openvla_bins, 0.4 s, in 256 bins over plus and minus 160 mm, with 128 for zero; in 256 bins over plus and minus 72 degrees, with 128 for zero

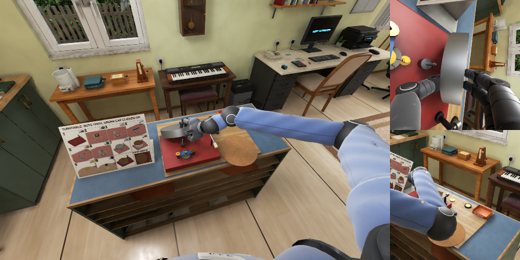R -56 2 926, -50 8 86, -27 -96 -7, 35, tips 0 -29 176, 15 28 179, -15 28 179. Base. Head -7 46. Camera 1681, 0 -69 -72

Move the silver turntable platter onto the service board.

126 136 153 142 125 131 34 128 128 128 128 126 128 128 128 128 128 128 128 128 128
